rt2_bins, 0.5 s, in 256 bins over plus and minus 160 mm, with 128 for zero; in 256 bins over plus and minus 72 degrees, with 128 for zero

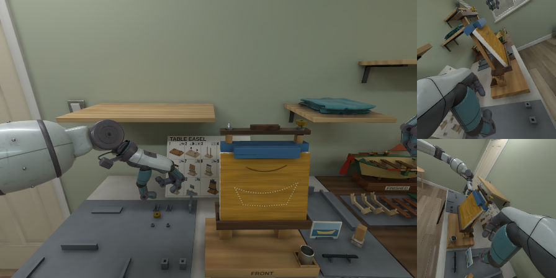R 646 -511 1206, 11 17 -98, 55 81 21, 34, tips 21 31 153, 33 85 154, 9 86 154. L 761 144 1007, 2 -9 -100, -37 92 -10, 24, tips 24 -27 133, 25 -89 135, 9 -54 93. Base. Head 0 20. Camera 243 0 1387, 94 0 -34, 0 -100 0

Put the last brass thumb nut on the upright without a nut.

0 128 128 128 128 128 128 182 128 128 128 128 128 128 128 128 128 184 161 58 134 129 122 204 128 128 128 128 128 128 128 128 128 128 128 128 128 128
